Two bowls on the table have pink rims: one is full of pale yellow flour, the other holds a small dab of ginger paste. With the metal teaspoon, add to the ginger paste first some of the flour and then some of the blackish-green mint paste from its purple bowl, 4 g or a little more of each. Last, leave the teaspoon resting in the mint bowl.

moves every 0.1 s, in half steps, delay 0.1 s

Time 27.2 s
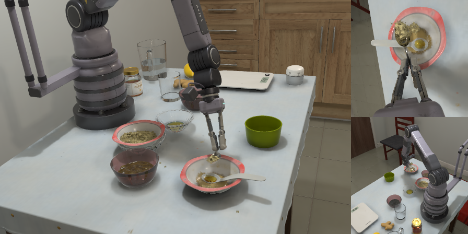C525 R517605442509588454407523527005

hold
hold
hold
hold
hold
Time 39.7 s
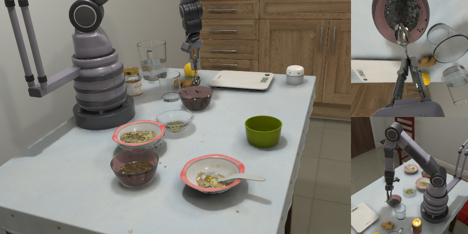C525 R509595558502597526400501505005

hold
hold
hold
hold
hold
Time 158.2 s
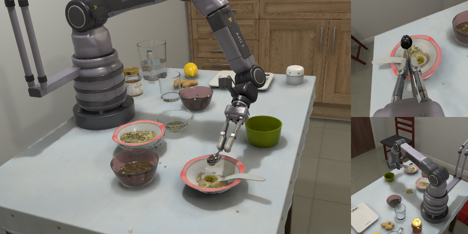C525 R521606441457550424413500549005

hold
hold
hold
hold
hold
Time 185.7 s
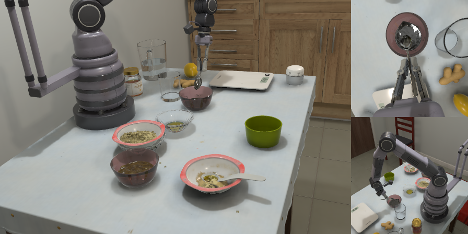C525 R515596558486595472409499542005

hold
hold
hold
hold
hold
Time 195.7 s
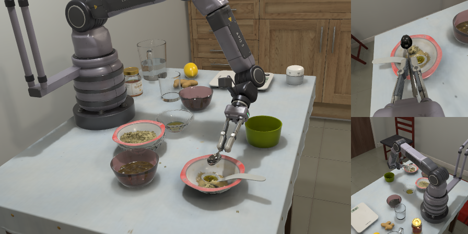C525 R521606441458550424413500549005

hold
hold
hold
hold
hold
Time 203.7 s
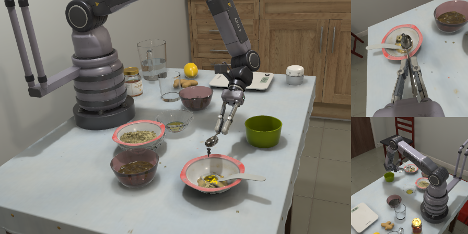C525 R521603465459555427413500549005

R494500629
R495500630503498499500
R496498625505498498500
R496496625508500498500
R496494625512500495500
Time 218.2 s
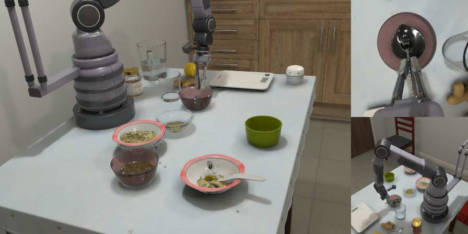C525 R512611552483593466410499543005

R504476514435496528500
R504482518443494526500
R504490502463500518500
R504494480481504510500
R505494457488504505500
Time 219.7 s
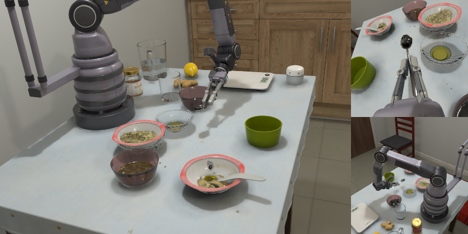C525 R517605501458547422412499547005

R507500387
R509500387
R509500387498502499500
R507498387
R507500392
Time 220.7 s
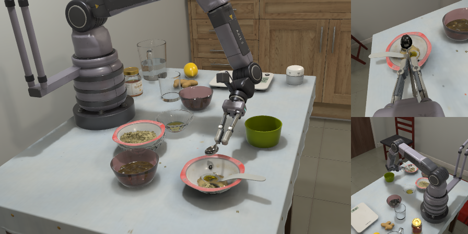C525 R520606448457549424413500549005

R503500474503502499500
R502500488
hold
hold
hold
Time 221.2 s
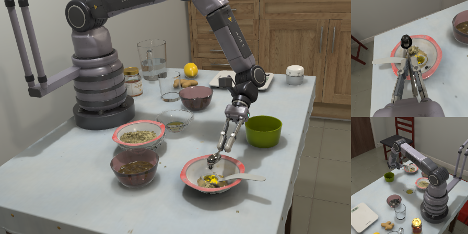C525 R521606441457550425413500550005

hold
hold
hold
hold
hold
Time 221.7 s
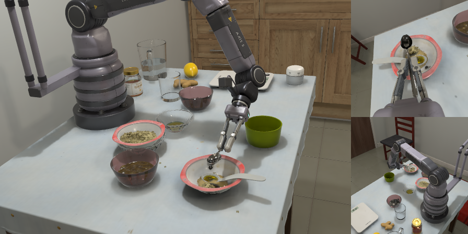C525 R521606441457550425413500550005

hold
hold
hold
hold
hold
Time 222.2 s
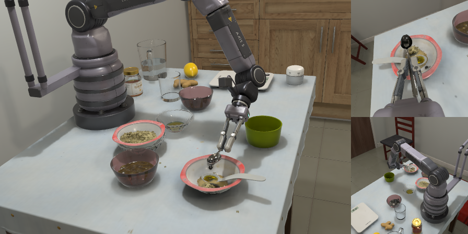C525 R521606441457550425413500550005

hold
hold
hold
hold
hold
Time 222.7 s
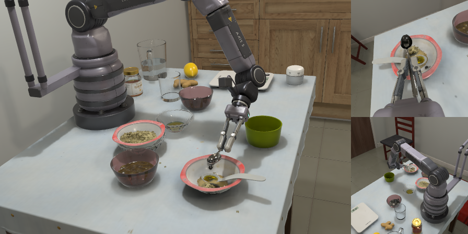C525 R521606441457550425413500550005

hold
hold
hold
hold
hold
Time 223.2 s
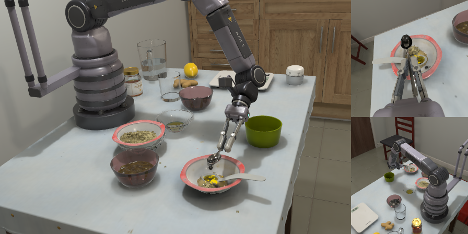C525 R521606441457550425413500550005

hold
hold
hold
hold
hold
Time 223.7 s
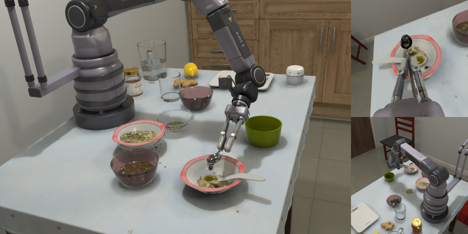C525 R521606441457550425413500550005

hold
hold
hold
hold
hold
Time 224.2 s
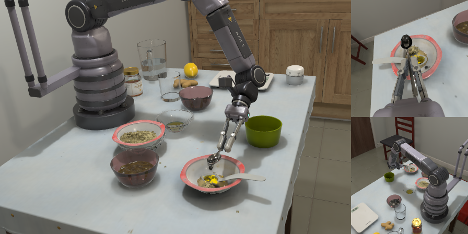C525 R521606441457550425413500550005

hold
hold
hold
hold
hold
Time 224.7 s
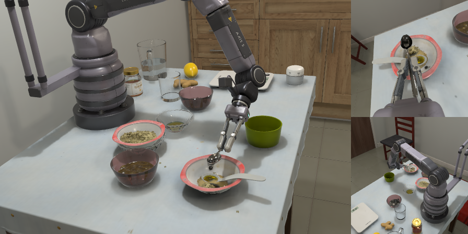C525 R521606441457550425413500550005

hold
hold
hold
hold
hold
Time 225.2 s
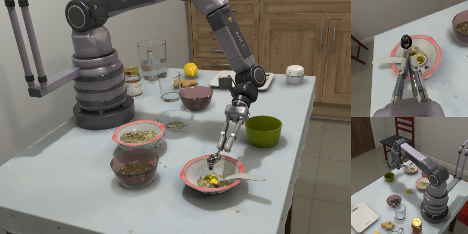C525 R521606441457550425413500550005

hold
hold
hold
hold
hold
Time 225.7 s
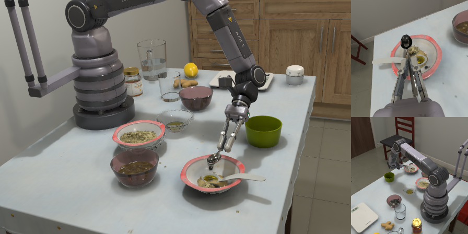C525 R521606441457550425413500550005

hold
hold
hold
hold
hold
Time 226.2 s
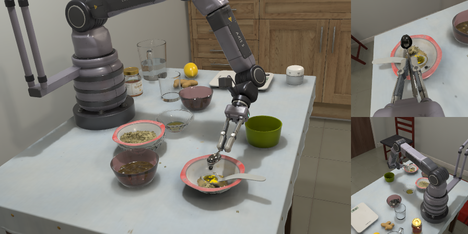C525 R521606441457550425413500550005

hold
hold
hold
hold
hold
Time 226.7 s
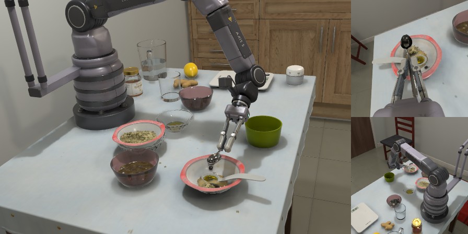C525 R521606441457550425413500550005

hold
hold
hold
hold
hold
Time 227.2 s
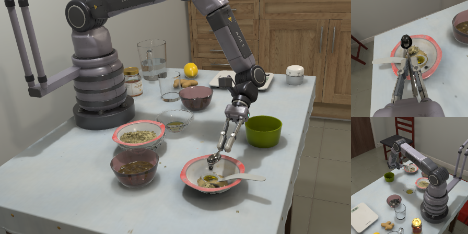C525 R521606441457550425413500550005

hold
R503498499506502497500
R503496499515504492500
R504494497529506488500
R502492496540506485500
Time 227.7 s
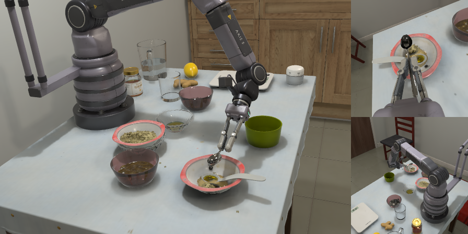C525 R521605441457555428414500551005

R499488493546506477500
R497484489552504471500
R491482484554502468500
R487482477553502465500
R485482474551504464500
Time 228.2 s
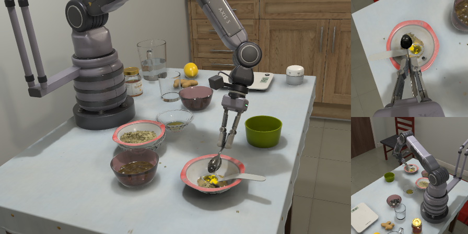C525 R520602438473590466416495553005

R482484470549506465500
R480486466550506466500
R478488465553502465500
R476488464551498464500
R474490468547496464500
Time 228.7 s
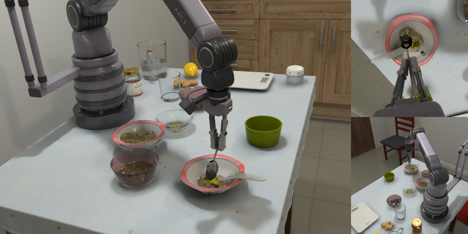C525 R516598431501600508417496555005

R478494474538494468500
R482498479527494476500
R489500487518494485500
R494502494508494493500
R498502499504496497500
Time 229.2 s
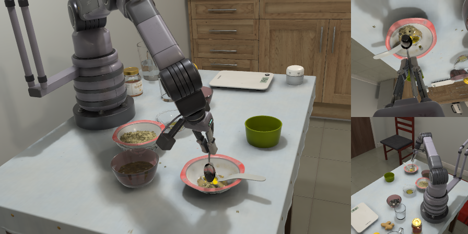C525 R511596424524589539414501551005

R500502500502498501500
hold
hold
R500500500500502500500
R500498500497504501500
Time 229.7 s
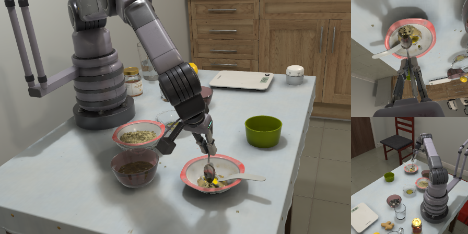C525 R511597424523588541413500549005

R503498504493506505500
R509498509488506509500
R514498517479504518500
R520500522470504527500
R523502529459504533500
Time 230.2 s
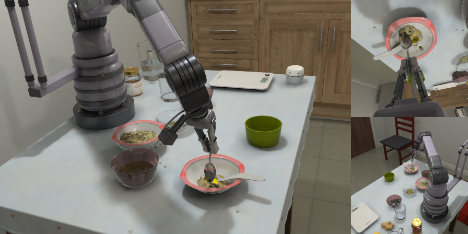C525 R512596426518593531415499553005

R525506534451502535500
R526508537447498535500
R522512535448496533500
R519514533450494534500
R516518529451494535500
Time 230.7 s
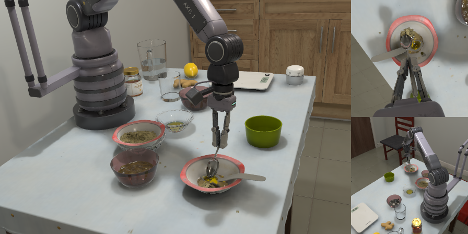C525 R518599435485597483416496554005

R514522524449496536500
R513522523447500535500
R511516531449500527500
R506510544452498522500
R501504569462496516500
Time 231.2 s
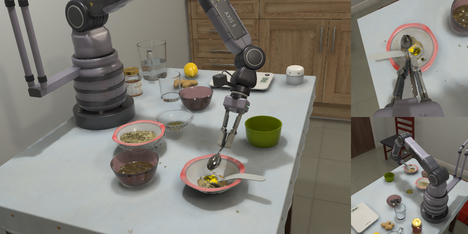C525 R521603442462575446415495553005

R497498589472494510500
R495496609482494508500
R495496622490494506500
R494498629496496503500
R494498629500496500500
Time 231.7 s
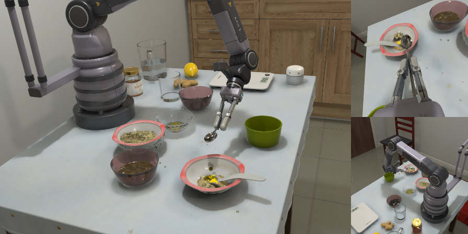C525 R520603471460555427412500548005

R493498630504498497500
R494498629506498497500
R495496630509500496500
R496494628512500495500
R495492630515500494500
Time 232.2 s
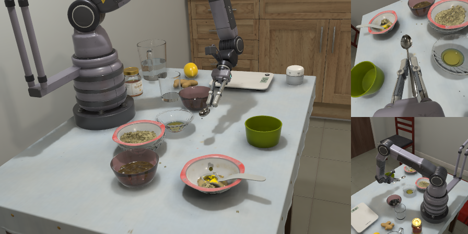C525 R519602502463558427411500546005

R494492629517498493500
R496490625521498491500
R495488622525498488500
R493490617528498486500
R494492606531498485500
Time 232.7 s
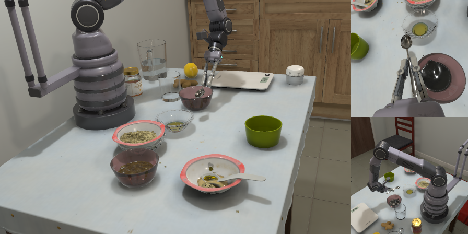C525 R517600535469571437410500544005

R495496588533498486500
R498498567530500487500
R497498544524500490500
R499498527517500493500
R500498512509500496500
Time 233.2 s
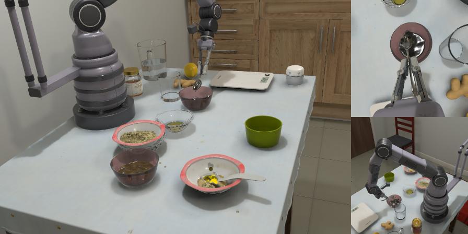C525 R515599556479588457410500543005

hold
R500500500
hold
hold
hold
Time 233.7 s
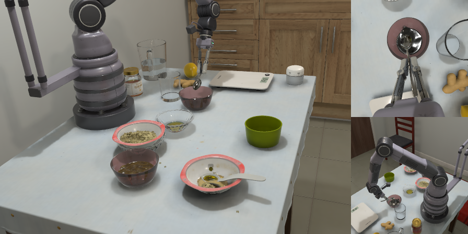C525 R515598558481590460410500543005

hold
hold
hold
hold
hold
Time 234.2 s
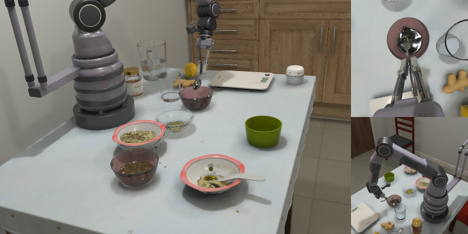C525 R515598558481590460410500543005

hold
hold
hold
hold
hold
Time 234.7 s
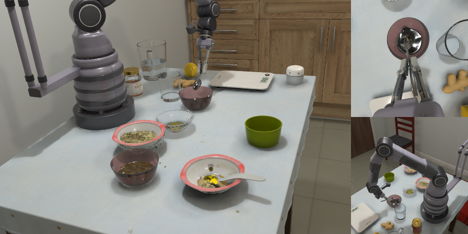C525 R515598558481590460410500543005

hold
hold
hold
hold
hold
